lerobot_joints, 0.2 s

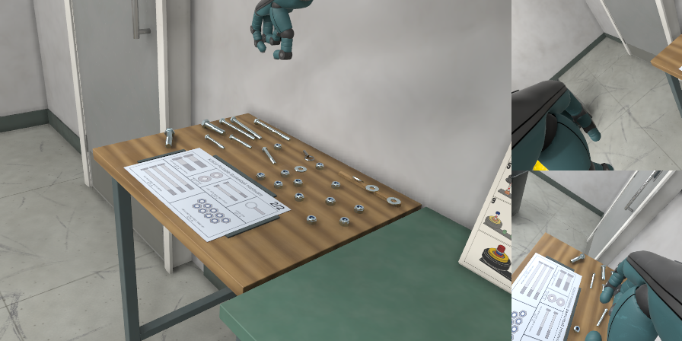R joints -60 20 -5 137 -12 -41 29, 208 -237 328, -1 1 -100, 100 0 -1, 22, tips 16 21 106, 17 73 108, 6 43 74, -10 40 66. L joints -18 72 -58 137 -28 -61 94, 210 242 329, 0 0 -100, -100 0 0, 18, tips 15 -24 125, 15 -69 125, 6 -43 74, -10 -40 66. Torso joints 731. Base. Camera -561 231 568, 77 -45 -46, -48 -87 5
{"right_j1.pos": -60.0, "right_j2.pos": 20.4, "right_j3.pos": -5.5, "right_j4.pos": 136.7, "right_j5.pos": -11.6, "right_j6.pos": -40.9, "right_j7.pos": 28.7, "right_grip.pos": 23, "right_thumb_x.pos": 16.3, "right_thumb_y.pos": 20.8, "right_thumb_z.pos": 106.3, "right_index_x.pos": 16.6, "right_index_y.pos": 72.9, "right_index_z.pos": 107.6, "right_middle_x.pos": 6.0, "right_middle_y.pos": 43.4, "right_middle_z.pos": 74.5, "right_ring_x.pos": -10.1, "right_ring_y.pos": 40.2, "right_ring_z.pos": 66.3, "left_j1.pos": -18.2, "left_j2.pos": 72.0, "left_j3.pos": -57.8, "left_j4.pos": 136.7, "left_j5.pos": -27.7, "left_j6.pos": -60.9, "left_j7.pos": 94.0, "left_grip.pos": 18, "left_thumb_x.pos": 14.6, "left_thumb_y.pos": -23.6, "left_thumb_z.pos": 124.5, "left_index_x.pos": 15.2, "left_index_y.pos": -69.3, "left_index_z.pos": 125.3, "left_middle_x.pos": 6.2, "left_middle_y.pos": -43.3, "left_middle_z.pos": 74.4, "left_ring_x.pos": -10.0, "left_ring_y.pos": -40.2, "left_ring_z.pos": 66.2, "t1.pos": 731.0, "forward.pos": 0.0, "left.pos": 0.0, "turn_left.pos": 0.0}

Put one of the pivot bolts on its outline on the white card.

{"right_j1.pos": -59.8, "right_j2.pos": 20.3, "right_j3.pos": -5.6, "right_j4.pos": 136.7, "right_j5.pos": -11.7, "right_j6.pos": -41.1, "right_j7.pos": 28.7, "right_grip.pos": 24, "right_thumb_x.pos": 16.2, "right_thumb_y.pos": 20.6, "right_thumb_z.pos": 106.3, "right_index_x.pos": 16.2, "right_index_y.pos": 73.4, "right_index_z.pos": 107.9, "right_middle_x.pos": 6.0, "right_middle_y.pos": 43.4, "right_middle_z.pos": 74.7, "right_ring_x.pos": -10.1, "right_ring_y.pos": 40.2, "right_ring_z.pos": 66.4, "left_j1.pos": -18.2, "left_j2.pos": 72.2, "left_j3.pos": -57.7, "left_j4.pos": 136.7, "left_j5.pos": -27.6, "left_j6.pos": -60.8, "left_j7.pos": 94.0, "left_grip.pos": 19, "left_thumb_x.pos": 14.7, "left_thumb_y.pos": -23.5, "left_thumb_z.pos": 124.5, "left_index_x.pos": 14.6, "left_index_y.pos": -70.0, "left_index_z.pos": 125.9, "left_middle_x.pos": 6.1, "left_middle_y.pos": -43.3, "left_middle_z.pos": 74.1, "left_ring_x.pos": -10.0, "left_ring_y.pos": -40.1, "left_ring_z.pos": 65.7, "t1.pos": 731.0, "forward.pos": 16.8, "left.pos": 2.4, "turn_left.pos": -4.9}
